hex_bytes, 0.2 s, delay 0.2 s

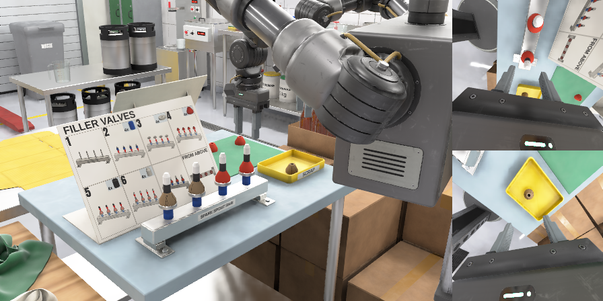R 237 405 1376, 0 100 0, -19 0 98, 62. L 55 406 1174, 0 100 0, -69 0 72, 51. Base. Camera 615, 0 36 93, 100 0 0

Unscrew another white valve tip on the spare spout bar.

8008008008008008006F28008008008008008008A68BC80489B
